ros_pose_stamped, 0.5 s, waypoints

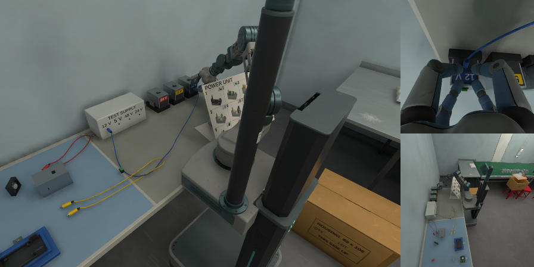R 608 -377 90, 66 7 -74, 44 77 46, 32, tips 0 -24 158, 24 0 158, 0 27 159, -24 0 158. Base. Camera -248 555 735, 51 -59 -63, -73 -68 5
pose: {position: {x: 0.6077, y: -0.3769, z: 0.0897}, orientation: {x: 0.303, y: 0.883, z: 0.152, w: 0.324}}
gripper: {position: 0.0322}
thumb: {thumb_x: 0.0000, thumb_y: -0.0241, thumb_z: 0.1577}
index: {index_x: 0.0244, index_y: 0.0000, index_z: 0.1579}
middle: {middle_x: 0.0000, middle_y: 0.0271, middle_z: 0.1588}
ring: {ring_x: -0.0235, ring_y: 0.0000, ring_z: 0.1577}
base: {forward: 0.0000, left: 0.0000, turn_left: 0.000}

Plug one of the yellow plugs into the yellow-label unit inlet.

pose: {position: {x: 0.6001, y: -0.3768, z: 0.1204}, orientation: {x: 0.307, y: 0.894, z: 0.145, w: 0.293}}
gripper: {position: 0.0283}
thumb: {thumb_x: 0.0000, thumb_y: -0.0241, thumb_z: 0.1575}
index: {index_x: 0.0237, index_y: 0.0000, index_z: 0.1579}
middle: {middle_x: 0.0000, middle_y: 0.0242, middle_z: 0.1582}
ring: {ring_x: -0.0253, ring_y: 0.0000, ring_z: 0.1584}
base: {forward: 0.0001, left: 0.0000, turn_left: 0.000}
